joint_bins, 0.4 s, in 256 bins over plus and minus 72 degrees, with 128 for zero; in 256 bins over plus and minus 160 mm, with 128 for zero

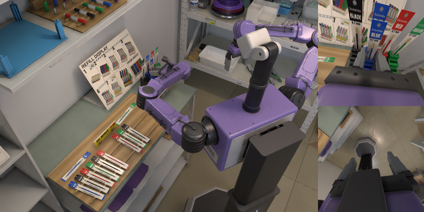R joints 150 50 58 119 -15 -110 93, 383 -182 297, 0 0 -100, 0 -100 0, 94. L joints 91 20 76 85 -7 108 70, 683 138 149, 77 47 -42, 52 -86 0, 32. Torso joints 760. Base. Camera -520 662 1265, 62 -28 -73, -43 -90 -1

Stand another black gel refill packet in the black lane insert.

128 128 128 128 128 128 128 255 131 138 131 146 137 135 125 87 128 128 128 128
